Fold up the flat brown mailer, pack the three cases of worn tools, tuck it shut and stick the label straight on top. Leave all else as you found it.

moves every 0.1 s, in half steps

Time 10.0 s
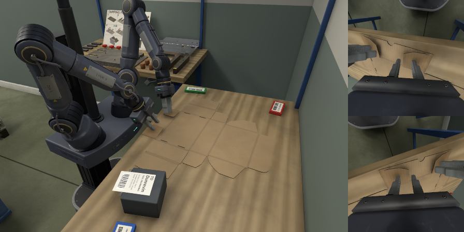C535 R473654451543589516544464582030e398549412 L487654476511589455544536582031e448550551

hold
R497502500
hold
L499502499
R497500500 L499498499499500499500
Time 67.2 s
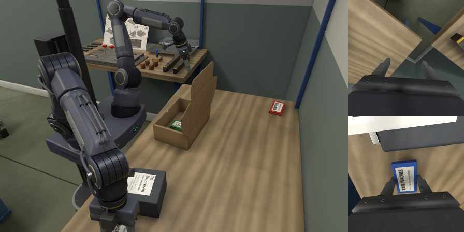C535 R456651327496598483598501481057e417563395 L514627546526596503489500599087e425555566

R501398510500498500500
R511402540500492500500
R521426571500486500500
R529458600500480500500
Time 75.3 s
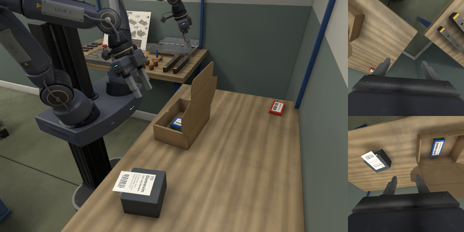C535 R471591413537591480547500588049e375516413 L514593546526597503489500599087e425522566

hold
L499498499500500500500
hold
hold
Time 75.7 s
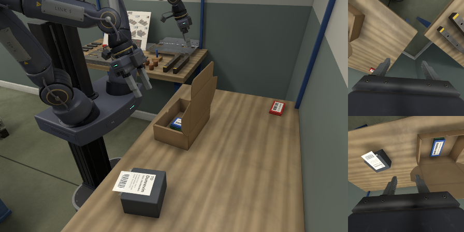C535 R471591413537591480547500588049e375516413 L514593546526597503489500599087e425522566

B500500498
B503502490
B507505475
B512507460
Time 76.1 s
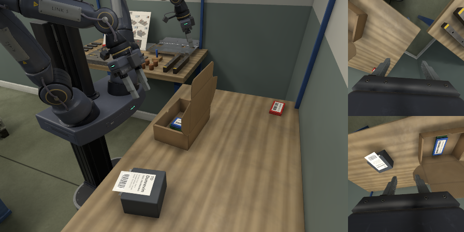C535 R469591410536591479551500586049e374516414 L517593542526596502492500600087e429522566

B516509447
B519511438
B520512433
B520511432
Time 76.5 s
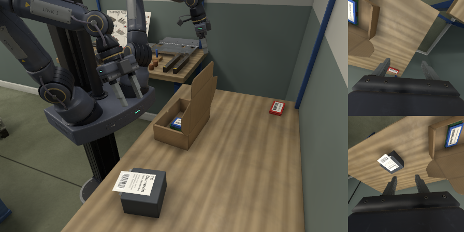C535 R462591397531591472567500574049e370516419 L536593516526597497513500599087e452522558

B518510438
B515509448
B511507460
B507504475
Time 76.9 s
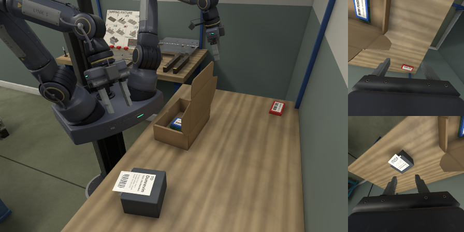C535 R455591388527591468577500564049e366516424 L546593495525597493527500596087e470522548

hold
hold
hold
hold
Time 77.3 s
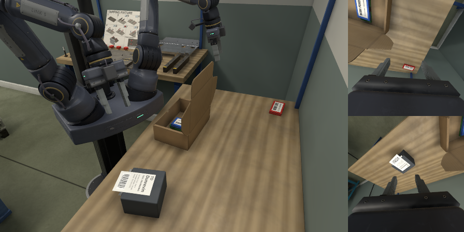C535 R455591388526591467578500563049e366516425 L546593494525597493528500596087e472522547

hold
L540524495499480501500
L579550490500460503500
L595560486500454503500
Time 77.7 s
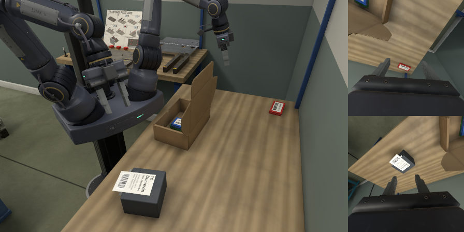C535 R455591388526591467578500563049e366516425 L557600493524597498509500600087e478518537

L596558488497452503500
L592556489497452503500
L595558489499452501500
L596558488499452501500
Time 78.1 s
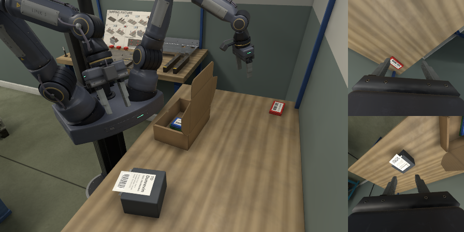C535 R455591388526591467578500563049e366516425 L578613490521598505473501596087e497518511

L594558488499452501500
L592558489499452501500
L592558489499452501500
L594558488499452501500
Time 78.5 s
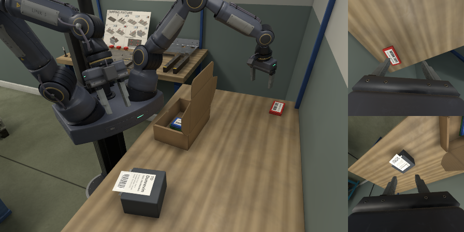C535 R455591388526591467578500563049e366516425 L599626488516598512440500580087e517532491

L591556485499454501500
L587556486497456500500
L582558487497458500500
L561564491499468501500
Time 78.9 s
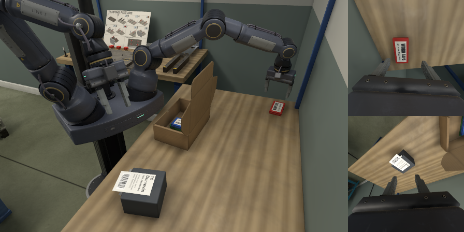C535 R455591388526591467578500563049e366516425 L618639485510598515418500557087e535556484

L534570495499480501500
L514546497499490499500
L503516500
hold
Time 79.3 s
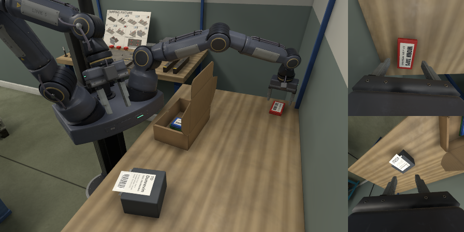C535 R455591388526591467578500563049e366516425 L621648485509598515414500551087e541568483

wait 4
L497496500
hold
hold
L497524500
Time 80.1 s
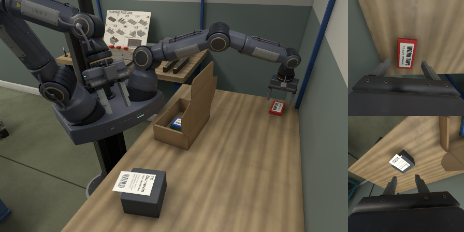C535 R455591388526591467578500563049e366516425 L621648485509598515414500552087e540568483

L499548501500502500492
L500546500
L500532500
L497514500
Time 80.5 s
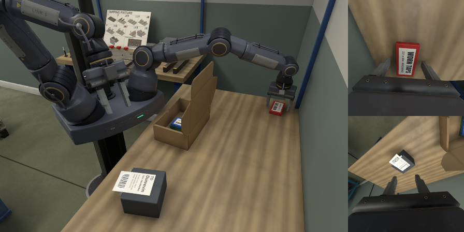C535 R455591388526591467578500563049e366516425 L621657485509598515415500552079e542573483

hold
hold
L499496501500500500469
hold
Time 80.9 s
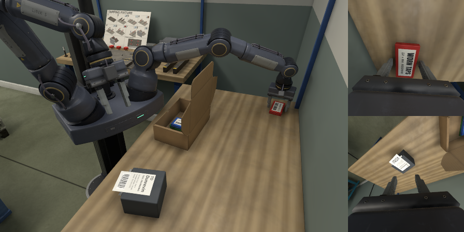C535 R455591388526591467578500563049e366516425 L621658485509598515415500552065e542574483

hold
L497498500
hold
hold
L497478500
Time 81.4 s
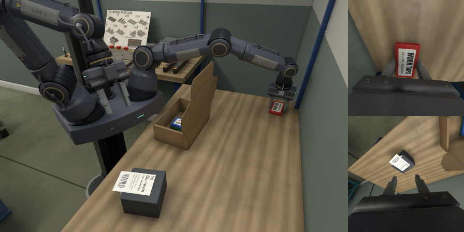C535 R455591388526591467578500563049e366516425 L621658485509599515415500552056e542574483

L496452501
L489422503500502500500
L476404507500508500500
L449410516500518500500
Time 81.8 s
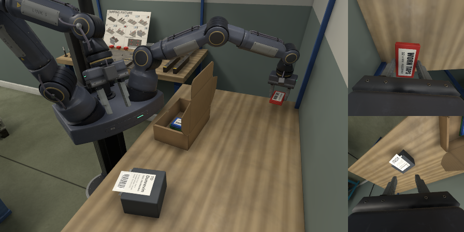C535 R455591388526591467578500563049e366516425 L618641486510598514417500556056e538563484

L420426524500528500500
L402436528500534500500
L398442529500536500500
L396446531500536500500
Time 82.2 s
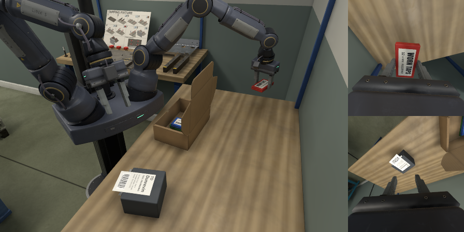C535 R455591388526591467578500563049e366516425 L597627492514598511435501576056e522536490

L395446529501538501500
L395444524501544501500
L394442516501550501500
L397446505501556501500
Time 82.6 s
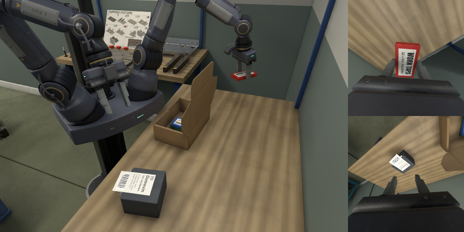C535 R455591388526591468578500563049e366516425 L574616496517598506465500594056e501520507

L398446495501560501500
L401446484501566501500
L404446478500572500500
L406448474500574500500
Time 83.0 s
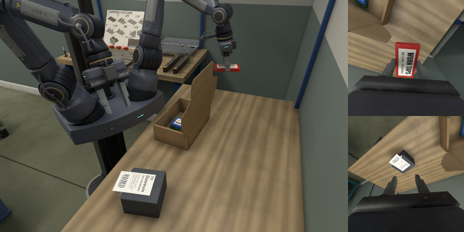C535 R455591388526591468578500563049e366516425 L553605492518598497517500599056e483517530

L406448471501574501500
L410450470501572501500
L413452470500570500500
L442468481500546500500
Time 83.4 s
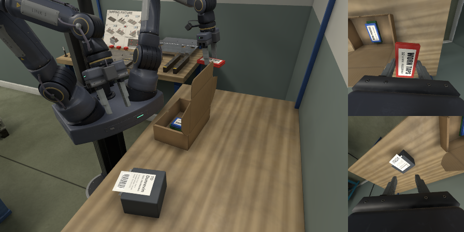C535 R455591388526591467578500563049e366516425 L534595485515598489563499577056e474523548

L477486494500518503500
hold
hold
hold
hold
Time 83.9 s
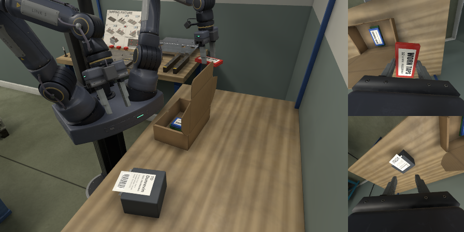C535 R455591388526591467578500563049e366516425 L533594485513598488566500575056e474524549

B499499503
B496498514
B491495530
B486492545
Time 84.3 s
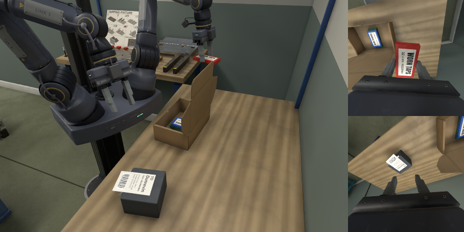C535 R458591391528591469574500568049e367516423 L530594493513599489561500579056e469524552

B483490556
B481488565
B481487567
B482488565
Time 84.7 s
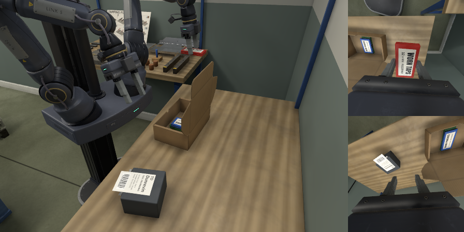C535 R466591404534591475559500581049e371516418 L517594519515598492545500590056e446524564

B484490559
B487492547
B490494535
B494497518
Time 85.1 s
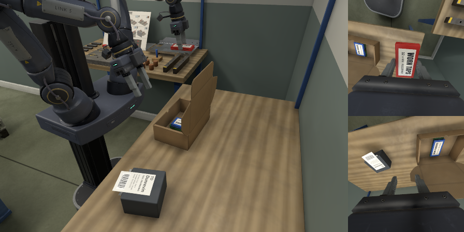C535 R470591414537591480548500588049e375516414 L506594534516598494533500595056e428524570

hold
hold
hold
hold
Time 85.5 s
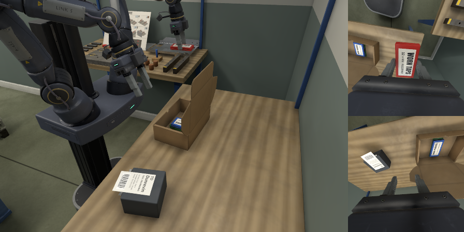C535 R471591414537591480548500588049e375516414 L506594534516598494532500595056e427524570

hold
R497500500
R497508500e500508500 L497506500e500508500
R499520499e500522500 L497520500e500522500
R500532500e500536500 L500532500e500536500
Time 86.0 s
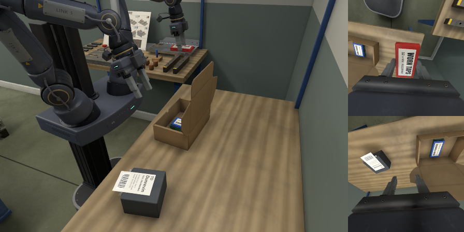C535 R470593414537591480548500588049e375518414 L506596534516598494532500595056e427526570

R500544500e501542501 L500544500e501542499
R497552500e504540501 L499552499e501540499
R497548500e503540500 L497546500e500538500
R499540499e500540500 L497538500e500540500
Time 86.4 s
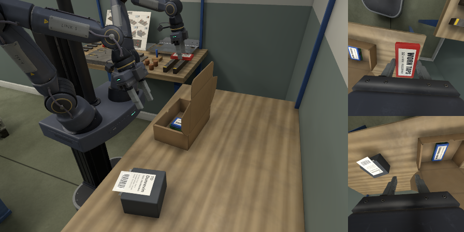C535 R471604414537591480548500588049e375527414 L506607534516599494532500595056e427535570

R499536499e500540500 L497536500e500540500
R499538501e500540500 L500536500e500540500
R497538500e500540500 L500536500e500540500
R499538501e500540500 L497538500e500540500
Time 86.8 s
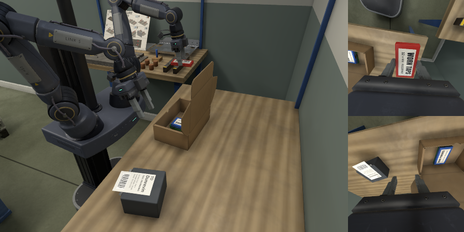C535 R471613414537591480548500588049e375536414 L506616534516598494532500595056e427543570

R499538499e500540500 L497538500e500540500
R499540499e500542500 L499538499e500542500
R499538501e499540499 L500536500e500540500
R497532500e497540500 L499532501e499540501
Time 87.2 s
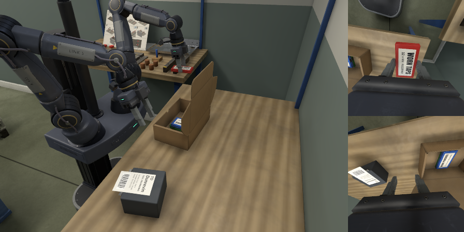C535 R471621414537591480548500588049e375544414 L506625534516598494532500595056e427552570

R497522500e496536499 L497520500e497538503
L499506499
R499500499
hold
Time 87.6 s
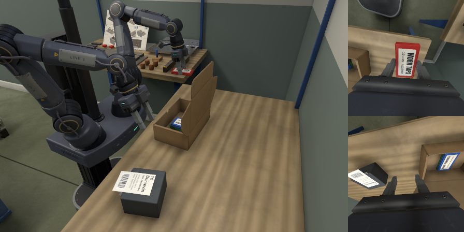C535 R471624414537591480548500588049e375549414 L506627534516598494532500595056e427557570

hold
L497500500
L496500490
L497502450500502500500
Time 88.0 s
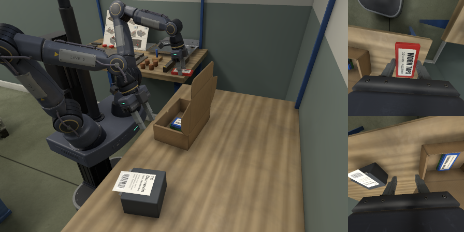C535 R471624414537591480548500588049e375549414 L506628531516598494532500595056e427557570

L495506411500506500500
L493508392500508500500
L493508392500506500500
L493508392500506500500
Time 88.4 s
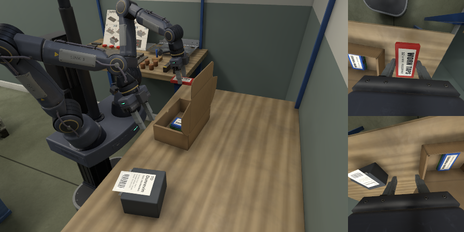C535 R471624414537591480548500588049e375549414 L505630508516599494537500593056e437553563

L493506392499506499500
L495506394499506499500
L493508392497508500500
L493508392497508500500
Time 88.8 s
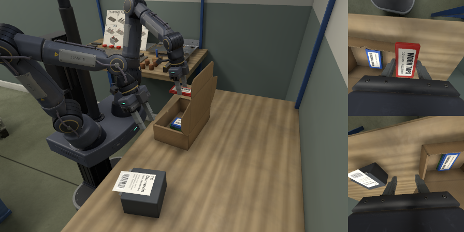C535 R471624414537591480548500588049e375549414 L504632485515599493542500591056e449549550

L495506394499506499500
L493506392500506500500
L493508392500506500500
L493508392499506499500
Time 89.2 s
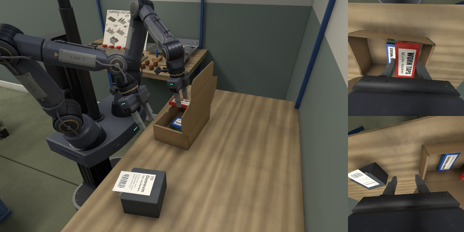C535 R471624414537591480548500588049e375549414 L504634461515599493546500589056e460549533

L495506405499506499500
L495502446
hold
hold
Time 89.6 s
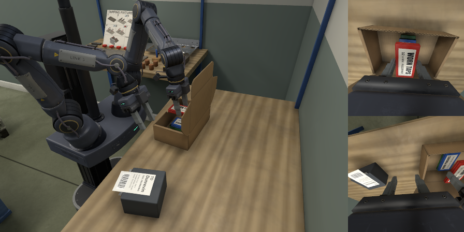C535 R471624414537591480548500588049e375549414 L503635450516598492548500588056e464550522

hold
hold
hold
L500498503
L501500504
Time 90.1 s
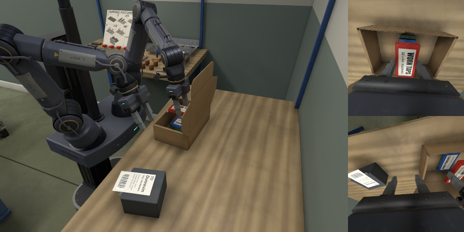C535 R471624414537591480548500588049e375549414 L503635451515598492548500588056e464550523

hold
hold
hold
L500524500
L504552499
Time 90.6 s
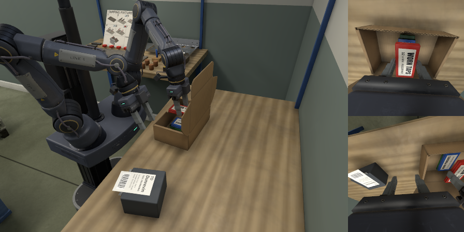C535 R470624414537591480548500588049e375549414 L504637451516598492548500588056e464550522

L504560499
L501550499
L500536500
L499524501500500500516
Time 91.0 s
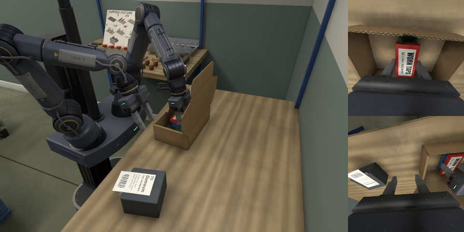C535 R471624414537591480548500588049e375549414 L504648450515598492548500588056e467552518

L499510501
hold
hold
hold
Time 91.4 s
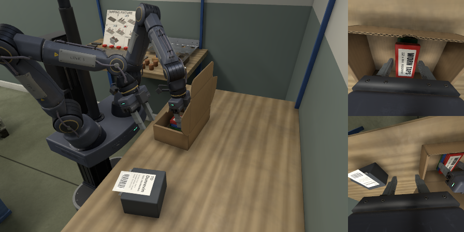C535 R471624414537591480548500588049e375549414 L505650450515598492548500588072e468552517

hold
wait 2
R510482502499474504500 L497462503500500500503
R523466500497450508500 L497424506500502500500
R524462499497442511500 L505404520499516499500
